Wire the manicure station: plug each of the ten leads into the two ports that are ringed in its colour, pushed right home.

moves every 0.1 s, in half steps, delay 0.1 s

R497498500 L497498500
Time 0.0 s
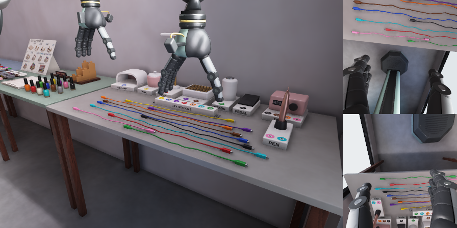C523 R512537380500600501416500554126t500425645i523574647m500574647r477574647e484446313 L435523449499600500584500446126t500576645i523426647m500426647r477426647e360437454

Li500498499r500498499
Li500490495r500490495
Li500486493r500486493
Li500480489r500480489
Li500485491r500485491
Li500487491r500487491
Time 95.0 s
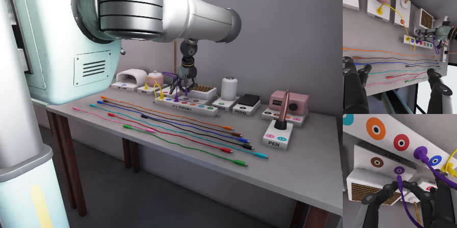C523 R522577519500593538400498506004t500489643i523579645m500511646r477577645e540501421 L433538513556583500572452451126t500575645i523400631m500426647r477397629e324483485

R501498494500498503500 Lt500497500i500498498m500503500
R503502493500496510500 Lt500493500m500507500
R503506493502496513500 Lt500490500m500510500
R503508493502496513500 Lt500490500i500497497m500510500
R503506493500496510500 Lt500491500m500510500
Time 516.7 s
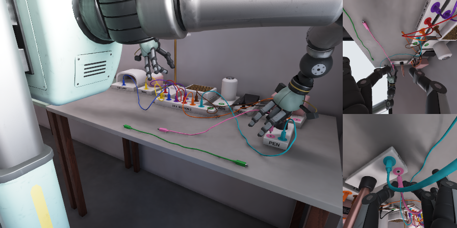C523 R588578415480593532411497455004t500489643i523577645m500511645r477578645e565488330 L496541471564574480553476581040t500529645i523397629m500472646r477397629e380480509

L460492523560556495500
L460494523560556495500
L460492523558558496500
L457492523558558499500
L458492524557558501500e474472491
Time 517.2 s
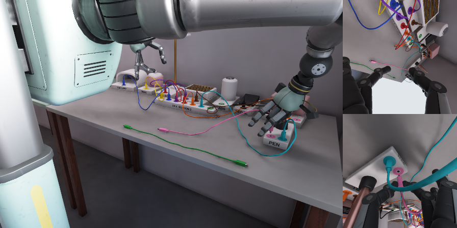C523 R588578415480593532411497455004t500489643i523577645m500511645r477578645e565488331 L485539478560580490580443519040t500529645i523397629m500472646r477397629e372473507

L460494523554556501500e478474489
R499498498 L468494520547550501500
L472494515538540502500
L476494512528530502500
L484496509518520502500
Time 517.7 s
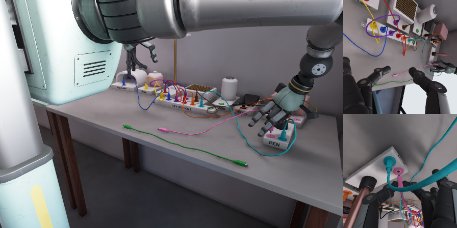C523 R588578415480593532411497455004t500489643i523577645m500511645r477578645e565488331 L477538484556583499575449458040t500529645i523397629m500472646r477397629e366467504

L489498505508510501500
hold
L496498501
L496498501500500500500
Rm500449451r500499500
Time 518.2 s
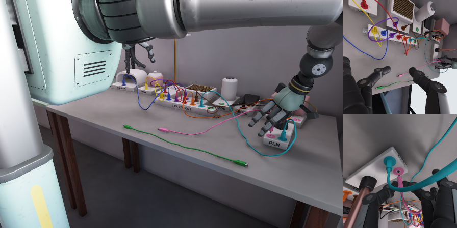C523 R588578415480593532411497455004t500489643i523577645m500511645r477578645e565488331 L475538485556583500572452450040t500529645i523397629m500472646r477397629e364467504

hold
hold
R504504499495496511500
R509508499492492520500
R506510501496494515500
R500508500
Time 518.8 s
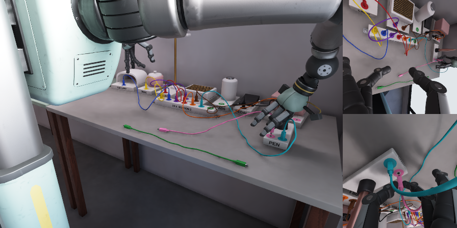C523 R589580416470591528413487452004t500489643i523577645m500511645r477577645e567487338 L475538485555583500572452450040t500529645i523398629m500472646r477397629e364467504

R498508497
R498508497
R496510498
R497512500
R499514498
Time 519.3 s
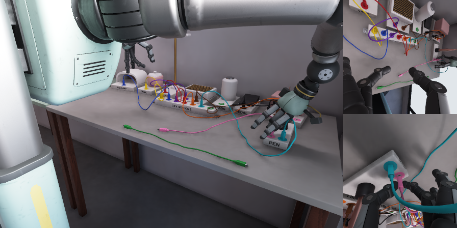C523 R589582415470591528413487452004t500489643i523577645m500511645r477577645e567487339 L475538485556583500572452450040t500529645i523398629m500472646r477397629e364467504

R500516497 L499500498
hold
Rt500537473m500449454
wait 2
R499512496
R499514496
